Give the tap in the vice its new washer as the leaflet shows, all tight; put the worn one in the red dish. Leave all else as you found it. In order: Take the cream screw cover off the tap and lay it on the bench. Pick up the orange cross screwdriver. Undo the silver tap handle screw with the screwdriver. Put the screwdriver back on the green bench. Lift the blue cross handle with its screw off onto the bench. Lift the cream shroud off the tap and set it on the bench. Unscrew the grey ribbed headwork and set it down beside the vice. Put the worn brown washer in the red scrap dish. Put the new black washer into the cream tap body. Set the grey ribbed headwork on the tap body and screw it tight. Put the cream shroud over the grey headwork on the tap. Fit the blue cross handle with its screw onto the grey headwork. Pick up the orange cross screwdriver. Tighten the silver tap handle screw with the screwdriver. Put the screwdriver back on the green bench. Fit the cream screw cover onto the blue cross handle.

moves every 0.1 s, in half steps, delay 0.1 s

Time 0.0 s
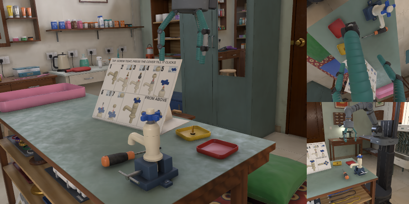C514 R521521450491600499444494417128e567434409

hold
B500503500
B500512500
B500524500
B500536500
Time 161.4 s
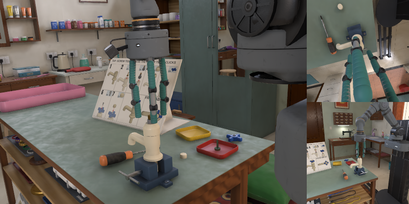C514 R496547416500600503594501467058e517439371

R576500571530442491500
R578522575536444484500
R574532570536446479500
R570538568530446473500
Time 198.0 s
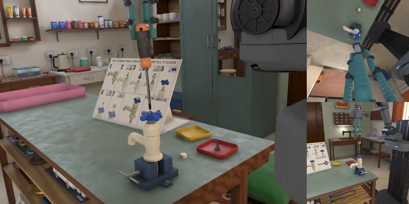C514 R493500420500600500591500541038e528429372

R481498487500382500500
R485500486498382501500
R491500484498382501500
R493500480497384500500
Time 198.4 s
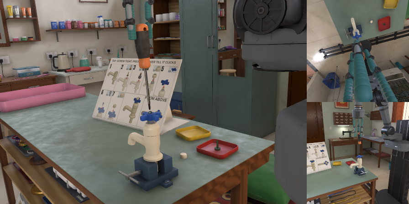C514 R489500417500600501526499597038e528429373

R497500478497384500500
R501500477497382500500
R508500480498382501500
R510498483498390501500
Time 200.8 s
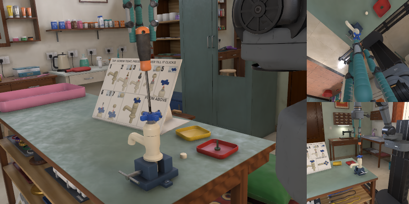C514 R492502419500600499583501556038e527429373

R520506500502618499500
R519506496502618499500
R516506491502618499500
R513506488500620497500
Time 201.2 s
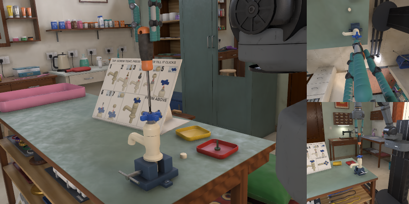C514 R497502419499600499596501471038e528428370

R511506485500618497500
R507506483500620497500
R503506480500620497500
R499506481500618497500
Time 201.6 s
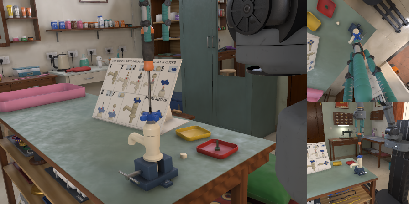C514 R499502415499600500538500408038e528428365

R494506482500618497500
R490506483500618497500
R488506487500612497500
R491500491500570500500
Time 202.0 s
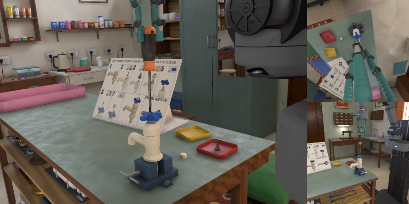C514 R497502411500600500453500412038e526428360

R499492498500518500500
R506488508500456500500
R510490515498406501500
R510496517498386501500
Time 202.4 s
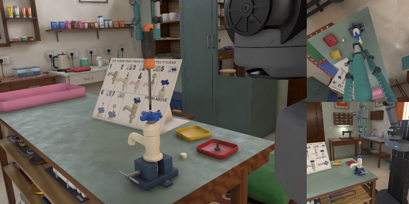C514 R498500411500600500457500410038e526428359

R507500520500382500500e504502517
R502500520500382500500
R498500518500384500500
R494500519498384501500
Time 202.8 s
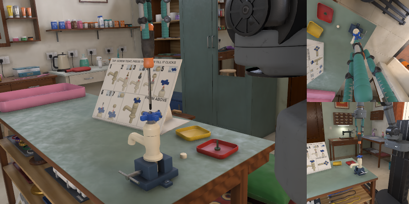C514 R499500416500600500543500410038e527428364

R490500520498382501500
R486500515500382503500
R483500510500382503500
R482500506498382501500
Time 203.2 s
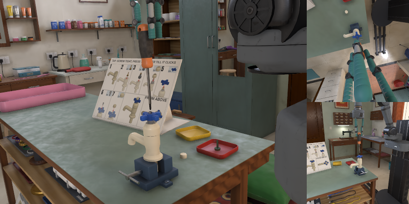C514 R496500419500600500597500476038e528428369

R480500502500382500500
R479500498498384501500
R480498492498382501500
R483498490498382501500
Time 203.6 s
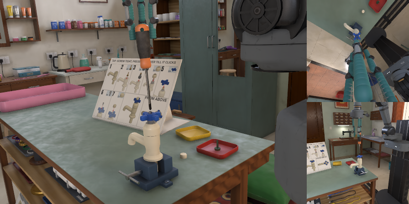C514 R492500419501600500580500560038e528429373

R485500486498382501500
R490500483498382501500
R493500480498382501500
R498500480498384501500e510494493
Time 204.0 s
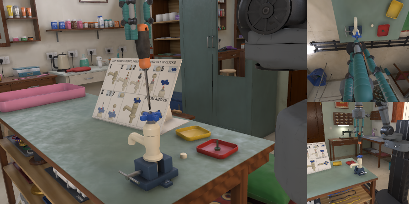C514 R489500416500600500504500600038e529428373

R502500479498382501500
R506500481497384500500
R510500483499390498500
R507500490500432500500
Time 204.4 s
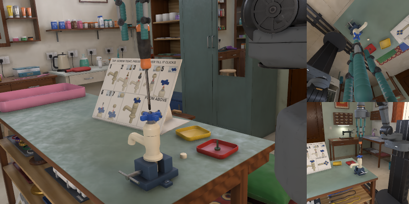C514 R489500412500600500425500567038e533427372

R504500495500476500500
hold
hold
R500502503
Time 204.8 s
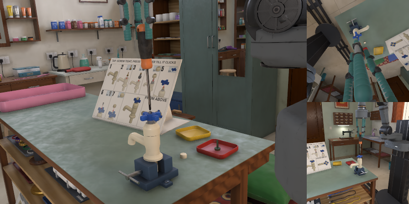C514 R490500411500600500413500550038e535427372

R500506500500500500500
R502510499
R500512500500508500500
R496508508500548500500
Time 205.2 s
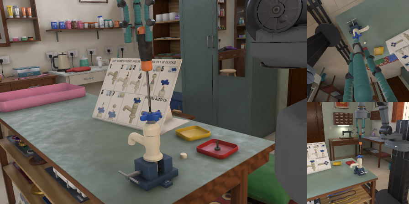C514 R490502411500600500414500551038e534427372

R492508516500592500500
R491508519499614498500
R495508521502620499500
R501508519502620499500
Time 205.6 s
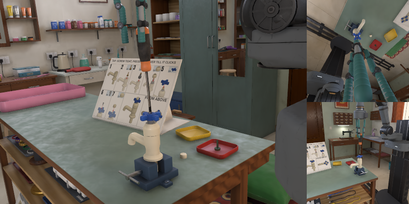C514 R489502414500600500464500593038e531428373

R507508520501620502500
R510508520500620500500
R512508516502620499500
R514508512502618499500
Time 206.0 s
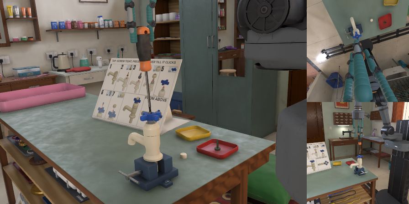C514 R490502418500600499550501586038e529428374

R517508507502618499500
R518508504502620499500
R518508502502620499500e494500477
R517508496502618499500
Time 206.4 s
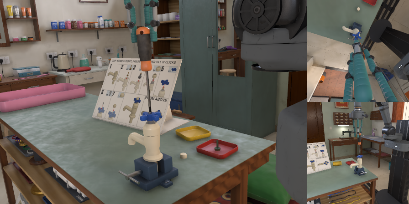C514 R494502419500600499599501515038e528428372

R516506491502620499500
R513508488500620497500
R510508486500618497500
R507508483500618497500
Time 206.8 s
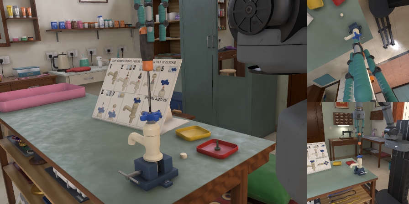C514 R498502417499600499575500433038e528428368

R503508480500620497500
R499508481500620497500
R494508482500620497500
R490508483500620497500
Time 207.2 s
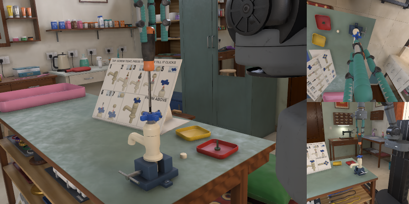C514 R499502413499600500495500400038e527428362

R488506487499610498500
R493500493499570498500
R497494500499518498500
R506490505500456500500
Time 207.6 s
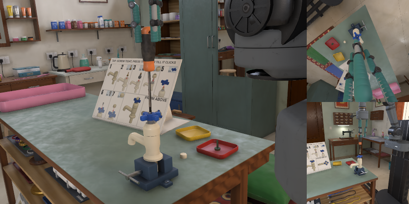C514 R497502411500600500437500422038e525428359

R511490512500408500500
R512494516498386501500
R507498520498384501500
R501500522498382501500
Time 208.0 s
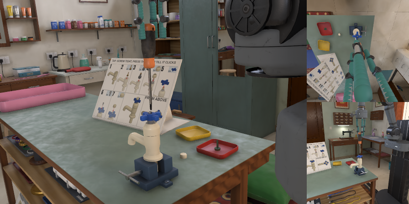C514 R499500413500600500500500400038e527428362

R497500520498382501500
R493500517500384503500
R490500517500384503500
R488500514501382502500
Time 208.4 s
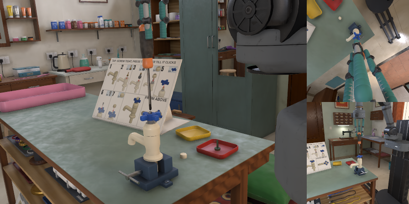C514 R498500418500600500577500436038e528428367

R483500510500382500500
R482500506498382501500
R480500502498382501500e495504513
R482500498498382501500
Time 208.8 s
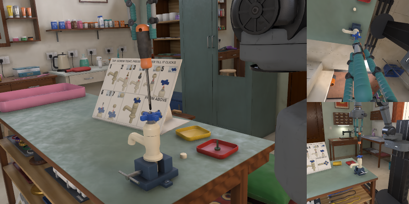C514 R494500419500600500598500520038e529428372

R480500492498382501500
R483500490498384501500
R486500488498382501500
R490500483498382501500
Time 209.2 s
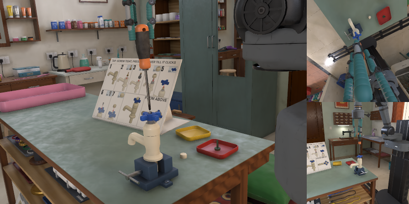C514 R490501418500600500547500588038e528429373

R493500480498382501500
R498500480498384501500
R503500480498382501500
R506498481498382501500
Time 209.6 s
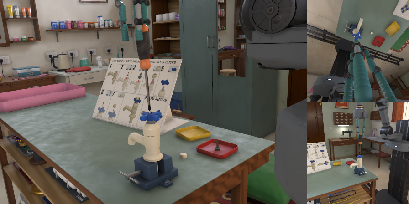C514 R489501414500600500461500592038e531428373

R510498483497390500500
R507500490499432498500
R502502496500478500500
R500500500500496500500
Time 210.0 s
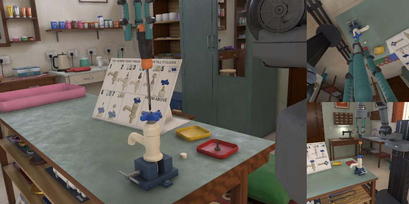C514 R490501411500600500414500551038e535427373

hold
hold
R501504502
R501508502
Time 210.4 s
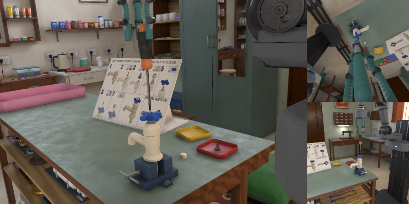C514 R490501411500600500413500550038e535427373

R501510502
R501510502500508500500
R497508507502546499500
R492508513502586499500
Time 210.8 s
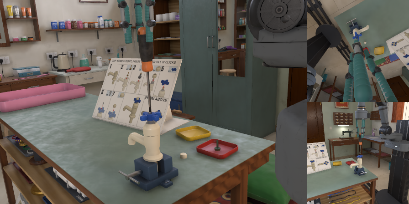C514 R490502411499600500417499556038e535427373

R491508519500606497500
R494508519502610499500
R501508519503612500500e482504496
R504508519503612500500e485502493
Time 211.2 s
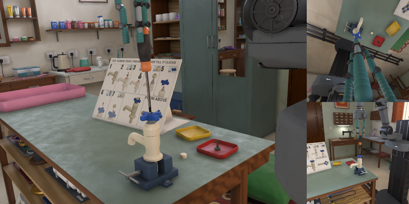C514 R489502415500600500480500598038e531428374

R506508518502612499500e488502497
R507508517502610499500
R513508515502610499500
R515508511503610500500
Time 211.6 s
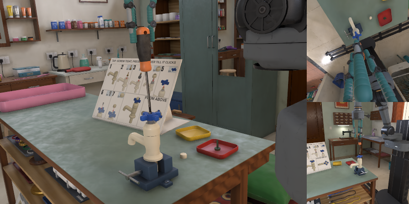C514 R491502418500600499559501581038e528429374

R517508507503612498500
R516508506503612498500
R516508501503612498500
R518508497503612498500
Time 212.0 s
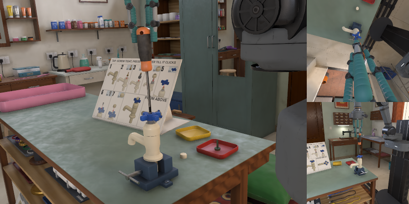C514 R495502419499600499599501511038e528428372

R515508494502610499500
R511508492500604497500
R505508494500566497500
hold
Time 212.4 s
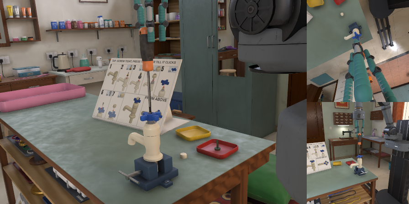C514 R498502418499600499580500440038e529428368

hold
R500508503502502499500
hold
hold
R500508497502532499500
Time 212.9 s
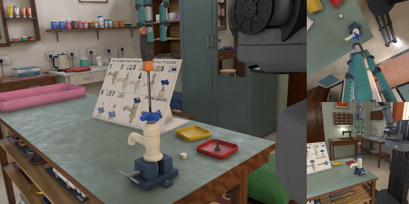C514 R498502417499600499577500436038e529428368

R503508493502562499500
R503508490502574499500
R500508490500576497500
R500508490500578497500
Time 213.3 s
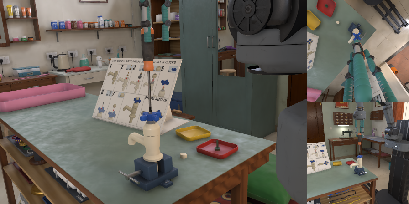C514 R499502416499600500544500410038e529427365

R499510491500578497500
R497510490500576497500
R496510491500572497500
R497510495500548497500
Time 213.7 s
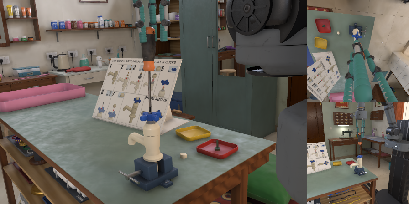C514 R498502413499600500491500400038e528427362

hold
hold
hold
R501508504500494497500
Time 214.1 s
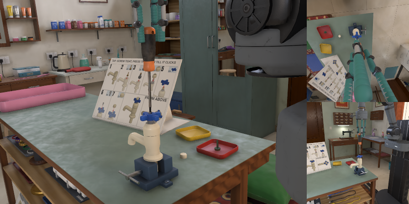C514 R498502412499600500478500402038e527428361

R501504504500486497500
R501496504
R501486504502490499500
R497484510502468496500
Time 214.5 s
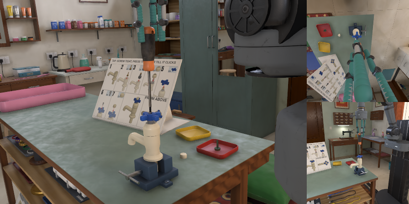C514 R498502413500600500485500401038e527428362

R490488514503440493500
R485494523503416490500
R481496528500402490500
R482498530498396487500
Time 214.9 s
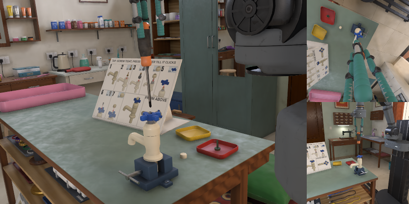C514 R496499417506600503534501406038e525428365

R482498530497394485500
R481500528496396483500
R481502528493396483500
R484504529490396483500
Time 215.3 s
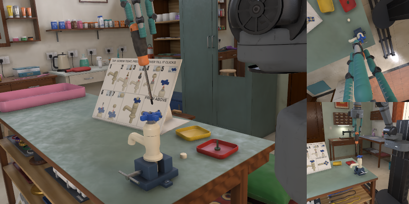C514 R492499423514599508590491458038e521431372

R484508529489396481500
R481516528488398479500
R481524528484398477500
R481544528483398476500
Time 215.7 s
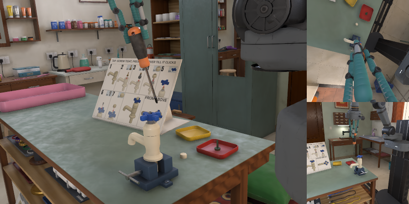C514 R488502429521597513591475534038e515435379

R482562530480398475500
R481574528479400473500
R481580528476402473500
R481582528475402471500
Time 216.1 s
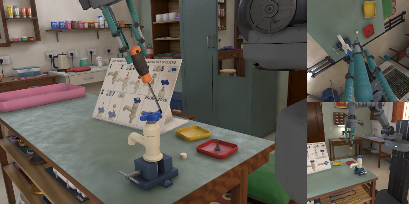C514 R484516435530594517536472589038e508442384

R481580528475402471500
R481580526471404469500
R483580527468406469500
R482580530467406467500
